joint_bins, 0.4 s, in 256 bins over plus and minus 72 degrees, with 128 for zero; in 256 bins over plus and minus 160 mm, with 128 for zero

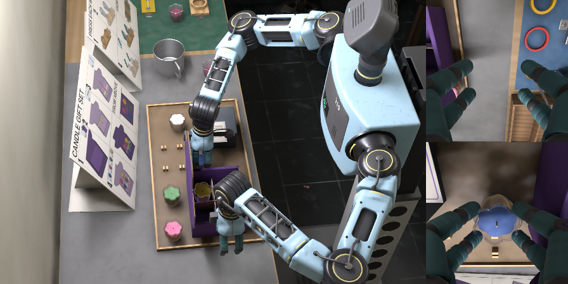R joints 64 36 -84 102 64 -83 -24, 453 -112 61, 7 0 -100, 0 100 0, 32, tips 19 -25 130, 19 24 130, -19 25 131, -19 -25 131. L joints 78 65 -76 119 86 -94 -37, 417 249 197, 0 0 -100, -1 100 0, 50, tips 19 33 131, 19 -33 131, -19 -33 131, -19 33 131. Torso joints 751. Base. Camera 588 1081 1663, -9 -61 -79, -99 11 2

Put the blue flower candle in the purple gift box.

129 128 129 129 129 127 128 39 128 128 128 128 128 128 128 128 128 128 128 128 128 128 128 128 128 128 128 114 128 128 128 128 128 128 128 128 128 128 128 128 128 128 128 128
